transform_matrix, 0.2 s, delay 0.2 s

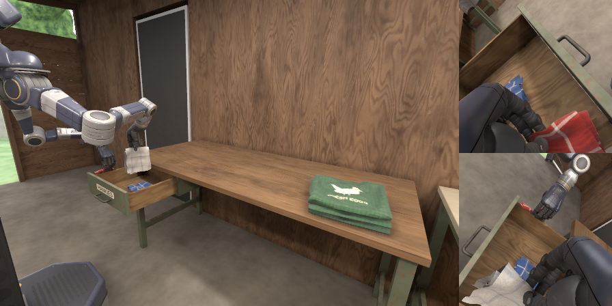R 435 -206 973, 0 1 -100, 0 100 1, 0, tips 16 41 123, 21 57 125, 4 56 125, -12 53 122, -27 54 109. L 435 190 773, 0 0 -100, -1 100 0, 1, tips 16 -41 123, 21 -57 125, 4 -57 125, -13 -52 121, -28 -54 109. Base. Camera -85 -1232 1243, 75 60 -26, 63 -78 2
right matrix: -1.000 0.001 0.001 0.435 0.001 1.000 0.005 -0.206 -0.001 0.005 -1.000 0.973; gripper: 0.000; thumb: 0.016 0.041 0.123; index: 0.021 0.057 0.125; middle: 0.004 0.056 0.125; ring: -0.012 0.053 0.122; little: -0.027 0.054 0.109
left matrix: -1.000 -0.011 -0.003 0.435 -0.011 1.000 0.002 0.190 0.003 0.002 -1.000 0.773; gripper: 0.001; thumb: 0.016 -0.041 0.123; index: 0.021 -0.057 0.125; middle: 0.004 -0.057 0.125; ring: -0.013 -0.052 0.121; little: -0.028 -0.054 0.109
base: 0.000 0.000 0.000

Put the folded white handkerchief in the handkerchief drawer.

right matrix: -1.000 0.001 0.001 0.435 0.001 1.000 0.006 -0.206 -0.001 0.006 -1.000 0.973; thumb: 0.016 0.048 0.120; index: 0.021 0.051 0.123; middle: 0.004 0.054 0.124; ring: -0.012 0.052 0.122; little: -0.027 0.055 0.109
left matrix: -1.000 -0.011 -0.001 0.435 -0.011 0.999 0.038 0.163 0.001 0.038 -0.999 0.762; gripper: 0.000; thumb: 0.017 -0.049 0.121; index: 0.021 -0.051 0.123; middle: 0.004 -0.054 0.124; little: -0.028 -0.055 0.109
